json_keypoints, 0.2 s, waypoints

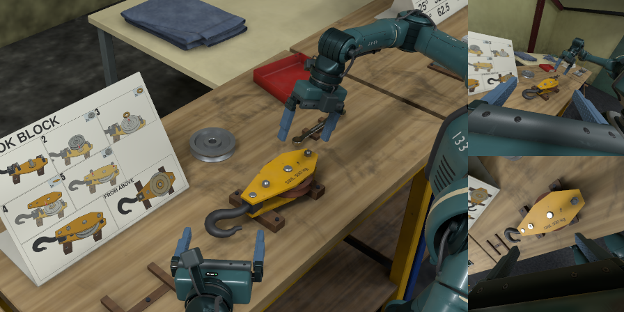R 433 -96 185, 16 30 -94, -60 -73 -33, 110. L 438 320 261, 28 -96 -7, -95 -29 7, 110. Base. Camera 140 946 996, 31 -71 -63, -91 -40 0
{"right": {"points": [413.5, -131.8, 297.6, 472.1, -49.2, 206.1, 393.6, -143.5, 163.0]}, "left": {"points": [403.7, 434.3, 269.1, 375.6, 300.8, 265.5, 499.7, 338.2, 255.9]}, "base": [0.0, 0.0, 0.000]}

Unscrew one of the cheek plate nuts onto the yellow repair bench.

{"right": {"points": [426.2, -140.9, 284.6, 490.5, -81.4, 179.9, 387.1, -156.1, 154.7]}, "left": {"points": [403.8, 434.3, 269.0, 375.6, 300.8, 265.5, 499.8, 338.2, 255.8]}, "base": [-0.3, 0.0, 0.000]}
